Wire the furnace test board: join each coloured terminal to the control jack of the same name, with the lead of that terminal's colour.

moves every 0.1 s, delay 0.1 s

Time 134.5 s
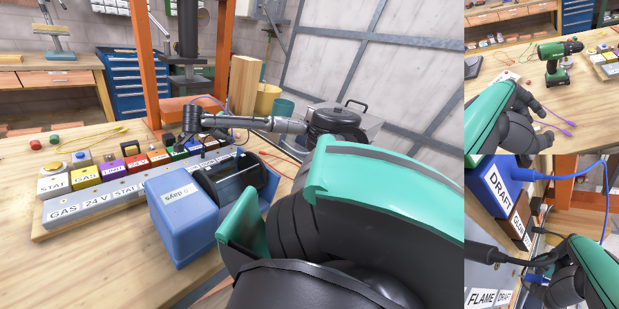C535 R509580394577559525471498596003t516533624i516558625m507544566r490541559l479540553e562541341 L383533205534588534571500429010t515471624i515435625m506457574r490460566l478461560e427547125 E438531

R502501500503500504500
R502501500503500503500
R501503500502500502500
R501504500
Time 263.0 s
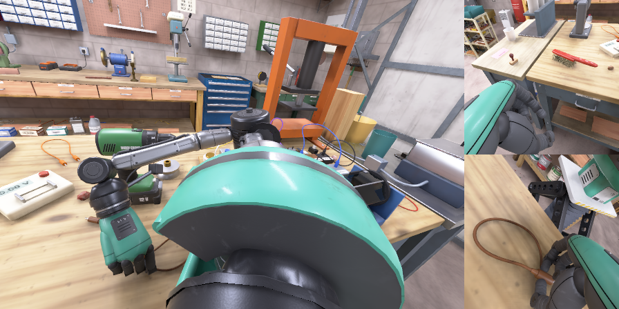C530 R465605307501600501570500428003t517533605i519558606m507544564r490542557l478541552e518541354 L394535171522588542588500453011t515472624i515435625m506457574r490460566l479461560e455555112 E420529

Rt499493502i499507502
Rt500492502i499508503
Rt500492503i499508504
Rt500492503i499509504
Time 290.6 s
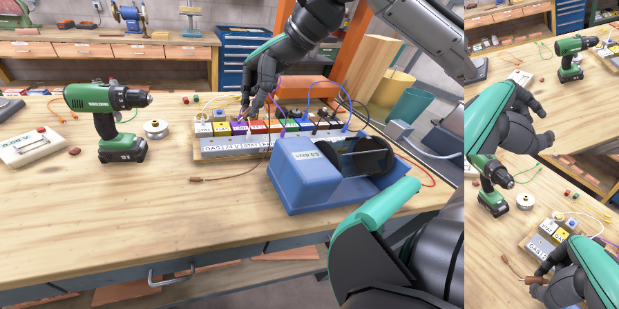C542 R518541335487595471456521588004t515531625i516555626m507545562r490543556l478542551e607528300 L388530270546588512524500403011t515472624i515435625m506457574r490460566l479461560e384550185 E468536

R550497514506503482500
R548498515507504481500
R545501519508504481500
R542504523509504482500
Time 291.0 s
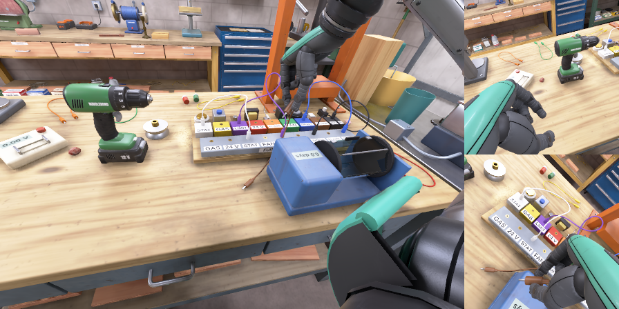C542 R540539341510598480467522592004t515531625i516555626m507545562r490543556l478542551e609531297 L388530270546588512524500403011t515472624i515435625m506457574r490460566l479461560e384550185 E468536

R537508527509504483500
R533511532509504483500
R528516537510504483500
R523520541511505484500
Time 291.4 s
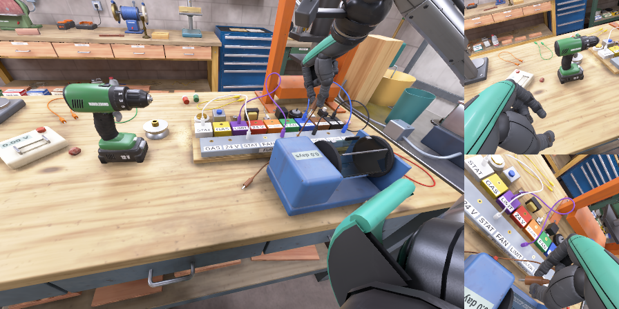C542 R556543354532594491478516596004t515531625i516555626m507545562r490543556l478542551e610533296 L388530270546588512524500403011t515472624i515435625m506457574r490460566l479461560e384550185 E468536

R517524541512506484500
R512528540512506485500
R502534536512506485500
R495538532512506486500
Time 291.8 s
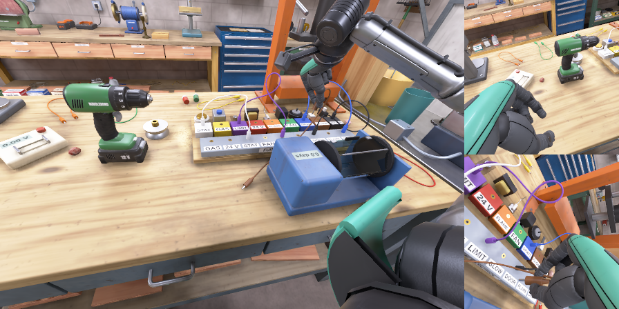C542 R563553371551586502489504599004t515531625i516555626m507545562r490543556l478542551e607532300 L388530270546588512524500403011t515472624i515435625m506457574r490460566l479461560e384550185 E468536

R498536528512506487500
R505532524510506489500
R505529514508503493500
R503527505506501497500
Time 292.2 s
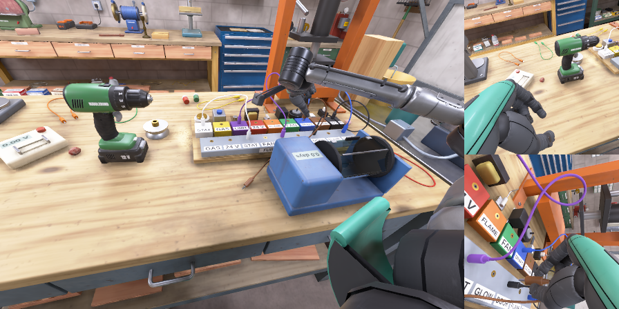C542 R563566382564576508497491600004t515531625i516555626m507545562r490543556l478542551e603530305 L388530270546588512524500403011t515472624i515435625m506457574r490460566l479461560e385550185 E468536

R502524500
R501520499
R500512500
hold
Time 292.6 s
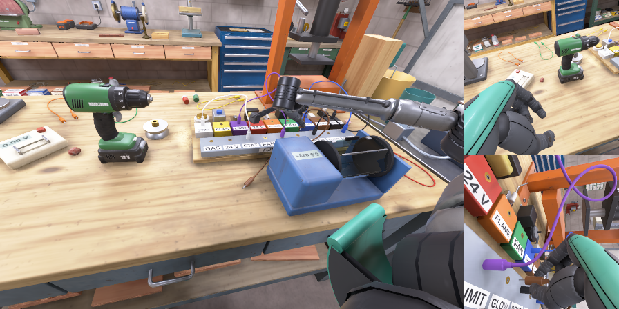C542 R564576383567574511498486599004t515531625i516555626m507545562r490543556l478542551e603532306 L388530270546588512524500403011t515472624i515435625m506457574r490460566l479461560e384550185 E468536

hold
hold
R500502499
R500505498
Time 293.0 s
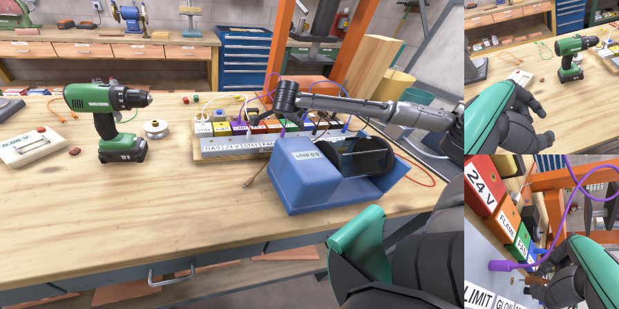C542 R564577383567574512498486599004t515531625i516555626m507545562r490543556l478542551e603532306 L388530270546588512524500403011t515472624i515435625m506457574r490460566l479461560e384550185 E468536

R500506499
R500504500
hold
hold
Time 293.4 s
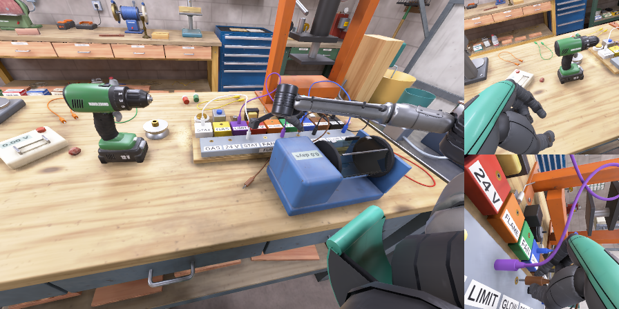C542 R564579383567574512498486599004t515531625i516555626m507545562r490543556l478542551e602532306 L388530270546588512524500403011t515472624i515435625m506457574r490460566l479461560e384550185 E468536

hold
R500501499
R501502499
R501503499
R500503499
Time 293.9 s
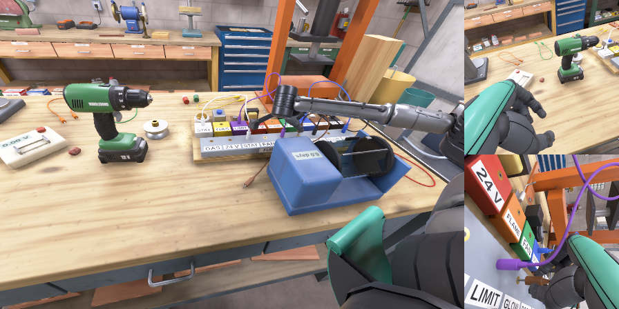C542 R564580383567574512498486599004t515531625i516555626m507545562r490543556l478542551e603532306 L388530270546588512524500403011t515472624i515435625m506457574r490460566l479461560e384550185 E468536

R500502500
hold
hold
hold
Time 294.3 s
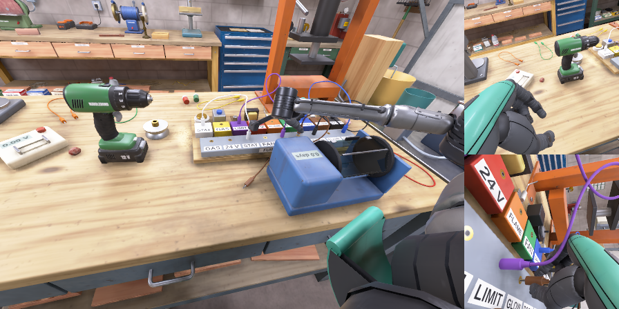C542 R564581383567574512498486599004t515531625i516555626m507545562r490543556l478542551e603532306 L388530270546588512524500403011t515472624i515435625m506457574r490460566l479461560e384550185 E468536

Rt502517495i503484494m500500501
Rt503525491i505475489r500500501
R501503499t504530488i506471485
R501506499t504530488i506470485
R501507499r500500499
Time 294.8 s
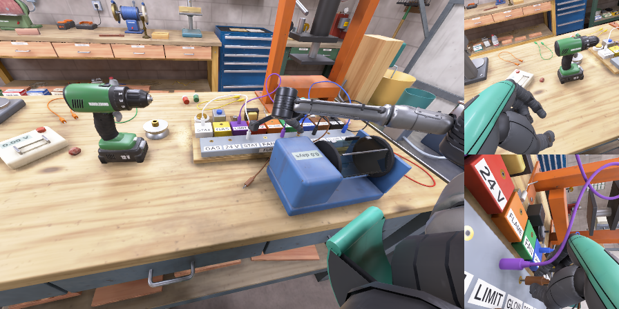C542 R564581383566574512498486599003t515532624i516554626m507545563r490543557l478542551e603532306 L388530270546588512524500403011t515472624i515435625m506457574r490460566l479461560e384550185 E468536

R501508499i506471485m500500499
R501509498
R501510498
R502511498
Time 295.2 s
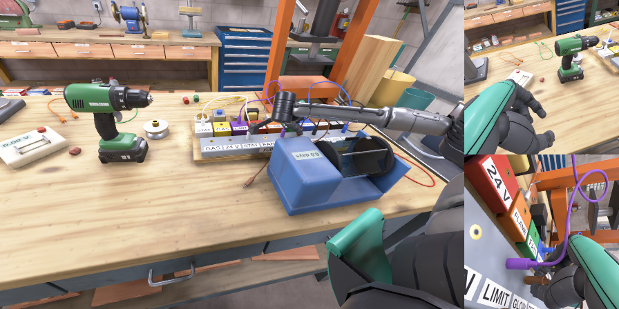C541 R564583383566574512498486599002t514533624i516555626m507545563r490543556l478542551e603533306 L388530270546588512524500403011t515472624i515435625m506457574r490460566l479461560e385550185 E468536

R502511498
R502511497
hold
R503506500
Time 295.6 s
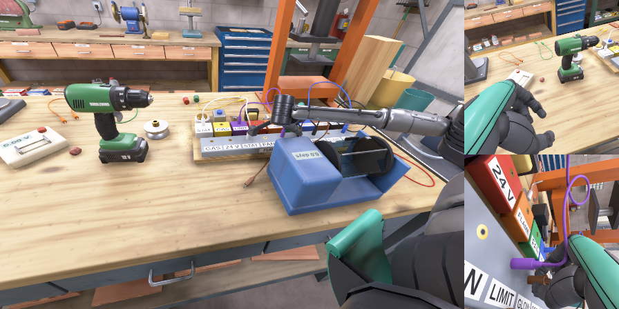C541 R564584383566574513498485599001t512535624i516556627m507545562r490543556l478542551e602533307 L388530270546588512524500403011t515472624i515435625m506457574r490460566l479461560e385550186 E468536

R502502501
R502498501499500500500
R502495501
R501496501t504528488
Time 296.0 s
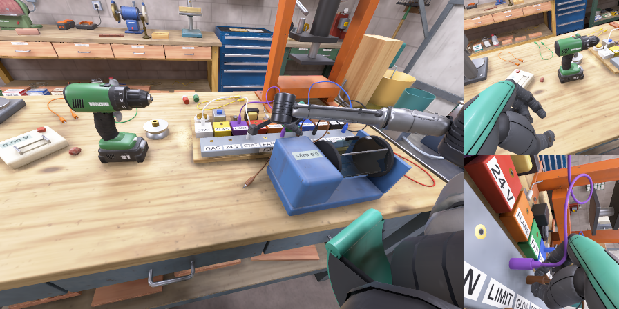C541 R564584382566574512498486599002t514534624i516555626m507545562r490543556l478542551e602533306 L388530270546588512524500403011t515472624i515435625m506457574r490460566l479461560e384550185 E468536

hold
hold
R500499500t501522492i504477490
R500500500t500508498i501492498
R500500500t500499500i499501500
